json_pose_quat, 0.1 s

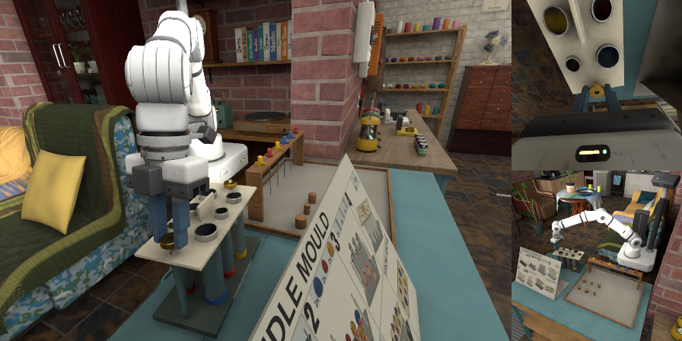R 419 -612 185, 0 -18 -98, 100 -2 0, 29. Base. Camera 667 -841 416, -38 84 -39, 92 40 -5
{"arm": {"position": [0.419, -0.612, 0.185], "rotation": [0.063, 0.711, 0.697, -0.062], "gripper": 0.029}, "base": [0.000, 0.000, 0.000]}

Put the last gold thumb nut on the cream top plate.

{"arm": {"position": [0.418, -0.612, 0.178], "gripper": 0.044}}
